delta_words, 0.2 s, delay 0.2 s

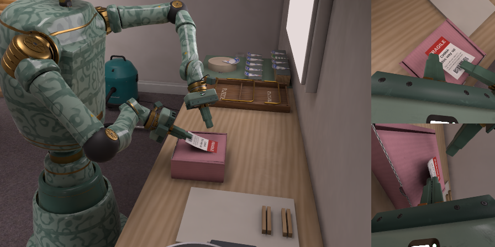R 10 615 1100, 89 45 -2, 44 -89 -6, 0. L 86 588 1142, 30 75 -59, -91 2 -42, 0. Base. Camera 726, 0 46 89, 100 0 0

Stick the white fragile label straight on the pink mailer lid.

R left 3 down 16 tipaway 0 close 1 L right 6 down 38 near 45 tipaway 1 cw 1 open 1 B500500500
